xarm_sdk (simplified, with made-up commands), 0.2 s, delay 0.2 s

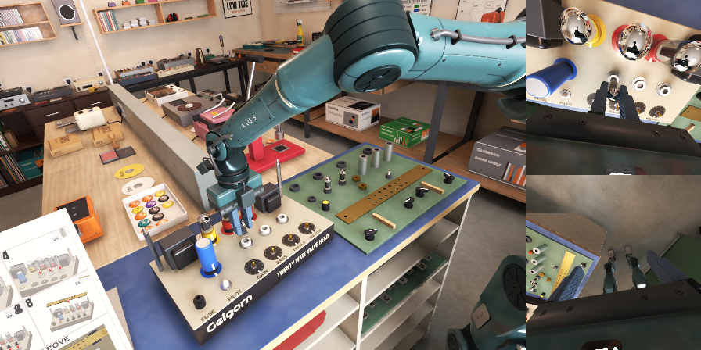R 481 -10 324, 0 0 -100, 0 -100 0, 110. L -10 718 114, 0 0 -100, 79 -61 0, 20. Base. Camera -475 520 542, 82 24 -52, 21 -97 -12
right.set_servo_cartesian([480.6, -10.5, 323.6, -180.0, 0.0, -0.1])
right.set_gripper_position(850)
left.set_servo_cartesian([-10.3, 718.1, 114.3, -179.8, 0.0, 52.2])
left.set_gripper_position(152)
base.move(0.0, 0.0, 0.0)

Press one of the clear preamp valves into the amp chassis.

right.set_servo_cartesian([480.6, -10.4, 323.8, -180.0, 0.0, 0.0])
left.set_servo_cartesian([-10.4, 718.1, 109.6, -179.8, 0.0, 52.2])
left.set_gripper_position(77)
base.move(-0.1, -0.1, 0.0)
